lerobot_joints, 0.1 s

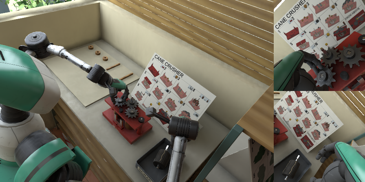R joints 127 97 -84 120 95 -83 15, 430 -376 258, -1 0 -100, 98 18 -1, 44, tips 15 17 124, 23 76 126, 6 77 126, -10 40 66, -21 39 59. L joints 115 29 -94 114 65 -77 76, 495 -24 150, 1 -1 -100, -97 22 -2, 38, tips 15 -20 124, 23 -74 125, 6 -72 125, -10 -41 59, -22 -41 54. Torso joints 179. Base. Camera 9 -489 846, 59 44 -68, 66 -74 9
{"right_j1.pos": 127.3, "right_j2.pos": 96.5, "right_j3.pos": -83.7, "right_j4.pos": 120.2, "right_j5.pos": 94.6, "right_j6.pos": -83.0, "right_j7.pos": 14.8, "right_grip.pos": 46, "right_thumb_x.pos": 14.7, "right_thumb_y.pos": 17.2, "right_thumb_z.pos": 124.2, "right_index_x.pos": 23.4, "right_index_y.pos": 75.8, "right_index_z.pos": 125.5, "right_middle_x.pos": 5.8, "right_middle_y.pos": 76.6, "right_middle_z.pos": 125.8, "right_ring_x.pos": -9.5, "right_ring_y.pos": 40.3, "right_ring_z.pos": 65.9, "right_little_x.pos": -21.3, "right_little_y.pos": 38.7, "right_little_z.pos": 59.2, "left_j1.pos": 115.0, "left_j2.pos": 29.4, "left_j3.pos": -93.7, "left_j4.pos": 114.1, "left_j5.pos": 64.9, "left_j6.pos": -76.8, "left_j7.pos": 76.5, "left_grip.pos": 39, "left_thumb_x.pos": 14.9, "left_thumb_y.pos": -20.4, "left_thumb_z.pos": 123.8, "left_index_x.pos": 23.2, "left_index_y.pos": -74.3, "left_index_z.pos": 125.2, "left_middle_x.pos": 5.6, "left_middle_y.pos": -72.1, "left_middle_z.pos": 124.6, "left_ring_x.pos": -10.1, "left_ring_y.pos": -40.9, "left_ring_z.pos": 59.5, "left_little_x.pos": -22.2, "left_little_y.pos": -40.9, "left_little_z.pos": 53.7, "t1.pos": 179.3, "forward.pos": 0.0, "left.pos": 0.0, "turn_left.pos": 0.0}

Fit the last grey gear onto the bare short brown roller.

{"right_j1.pos": 127.3, "right_j2.pos": 96.5, "right_j3.pos": -83.7, "right_j4.pos": 120.2, "right_j5.pos": 94.6, "right_j6.pos": -83.0, "right_j7.pos": 14.8, "right_grip.pos": 46, "right_thumb_x.pos": 15.0, "right_thumb_y.pos": 16.5, "right_thumb_z.pos": 124.5, "right_index_x.pos": 23.3, "right_index_y.pos": 75.8, "right_index_z.pos": 125.6, "right_middle_x.pos": 5.8, "right_middle_y.pos": 76.9, "right_middle_z.pos": 125.6, "right_ring_x.pos": -9.6, "right_ring_y.pos": 40.4, "right_ring_z.pos": 65.7, "right_little_x.pos": -21.2, "right_little_y.pos": 38.7, "right_little_z.pos": 59.2, "left_j1.pos": 115.1, "left_j2.pos": 29.3, "left_j3.pos": -93.5, "left_j4.pos": 114.0, "left_j5.pos": 65.0, "left_j6.pos": -76.9, "left_j7.pos": 76.3, "left_grip.pos": 48, "left_thumb_x.pos": 15.0, "left_thumb_y.pos": -13.4, "left_thumb_z.pos": 124.6, "left_index_x.pos": 23.1, "left_index_y.pos": -75.5, "left_index_z.pos": 125.2, "left_middle_x.pos": 6.4, "left_middle_y.pos": -73.8, "left_middle_z.pos": 125.3, "left_ring_x.pos": -10.1, "left_ring_y.pos": -40.5, "left_ring_z.pos": 64.7, "left_little_x.pos": -21.2, "left_little_y.pos": -38.9, "left_little_z.pos": 57.7, "t1.pos": 179.2, "forward.pos": 0.0, "left.pos": 0.0, "turn_left.pos": 0.0}
